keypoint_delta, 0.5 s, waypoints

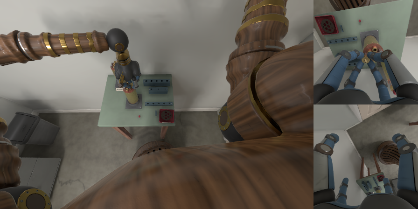R 667 397 283, 0 100 0, -93 0 -37, 195, tips 0 -110 179, 109 0 179, 0 109 179, -109 0 179. L -149 586 411, 0 100 0, -79 0 -62, 20, tips 0 20 179, 20 0 179, 0 -20 179, -20 0 179. Base. Camera 824, 0 91 43, 100 0 0

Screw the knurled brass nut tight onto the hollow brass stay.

R499500499501499501501499501 L499498500512501509489501491t500492496i489501495m500512494r513498493 B500500500
